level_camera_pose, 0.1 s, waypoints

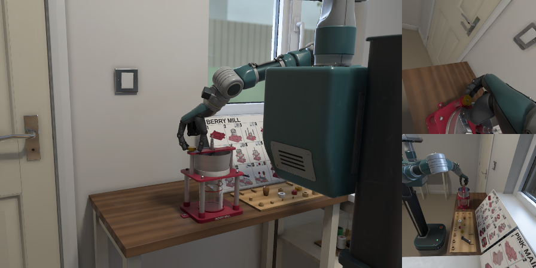R -22 221 1020, 1 100 0, -89 1 45, 32, tips 15 23 125, 23 71 125, 6 70 125, -10 40 66, -21 39 59. Base. Camera 445, 0 18 98, 100 -2 0
R495555505501600500411501545032t500500500i500500500m500500500r500500500l500500500 B500500500

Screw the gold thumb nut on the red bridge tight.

R494555506500600500402500482031t500501499i501500500 B500501500
